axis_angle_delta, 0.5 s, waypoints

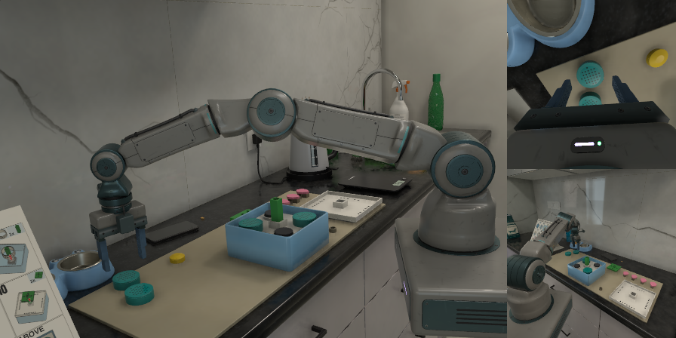R 767 79 70, 2 -3 -100, -64 -77 1, 75. Base. Camera 260 975 506, 21 -95 -25, -98 -20 -7

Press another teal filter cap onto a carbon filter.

position: 0.3 0.0 -1.3; rotation: 0.12 -0.69 -0.71 0.7
base: 0.0 0.0 0.0
